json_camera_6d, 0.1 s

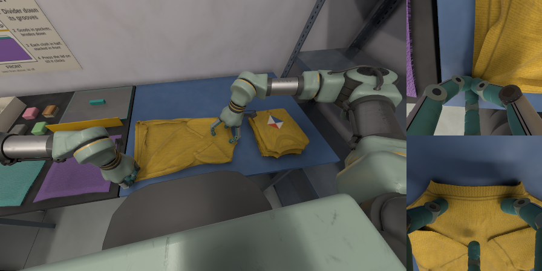R 91 -11 655, -18 60 78, -34 71 -62, 74, tips 0 -45 147, 39 23 147, -39 22 146. L -261 158 544, 0 57 82, 72 -57 40, 0, tips 0 2 146, 6 -5 148, -4 -6 147. Base. Head -12 54. Camera 551, 0 -58 -82
{"right": {"position": [0.091, -0.011, 0.655], "rotation": [0.922, 0.381, -0.074, -0.342, 0.705, -0.621], "gripper": 0.074, "thumb": [0.000, -0.045, 0.147], "index": [0.039, 0.023, 0.147], "middle": [-0.039, 0.022, 0.146]}, "left": {"position": [-0.261, 0.158, 0.544], "rotation": [-0.698, -0.589, 0.407, 0.716, -0.571, 0.401], "gripper": 0.000, "thumb": [0.000, 0.002, 0.146], "index": [0.006, -0.005, 0.148], "middle": [-0.004, -0.006, 0.147]}, "base": [0.000, 0.000, 0.000], "head": [-0.202, 0.950]}

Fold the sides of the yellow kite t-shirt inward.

{"right": {"position": [0.088, -0.018, 0.646], "rotation": [0.916, 0.388, -0.100, -0.364, 0.702, -0.613], "gripper": 0.075, "thumb": [0.000, -0.045, 0.147], "index": [0.039, 0.022, 0.147], "middle": [-0.039, 0.022, 0.146]}, "left": {"position": [-0.261, 0.160, 0.545], "rotation": [-0.698, -0.588, 0.409, 0.716, -0.571, 0.402], "gripper": 0.042, "thumb": [0.000, -0.024, 0.128], "index": [-0.027, 0.015, 0.117], "middle": [0.027, 0.015, 0.117]}, "base": [0.000, 0.000, 0.000], "head": [-0.204, 0.950]}
